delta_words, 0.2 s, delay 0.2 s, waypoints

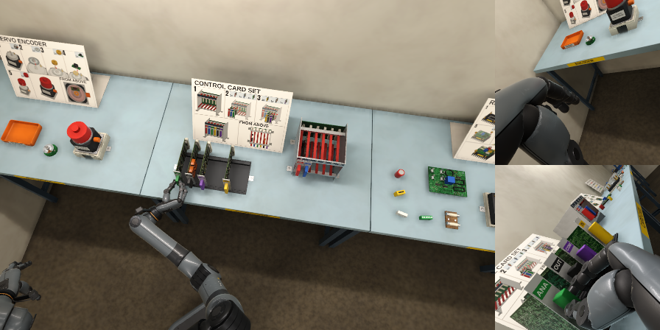R -297 1294 448, 16 0 99, 99 1 -16, 5, tips 17 35 123, 24 56 124, 6 56 124, -13 56 121. L -717 1135 54, 0 100 0, 55 0 -83, 96, tips 17 13 122, 29 -106 123, 6 -107 125, -18 -107 121. Base. Camera 1368, 0 93 38, 100 0 0

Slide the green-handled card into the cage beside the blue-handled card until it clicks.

R left 2 up 48 near 11 tipaway 0 close 5t509548468i498471484m500485492r501493497 L up 1 B500500500
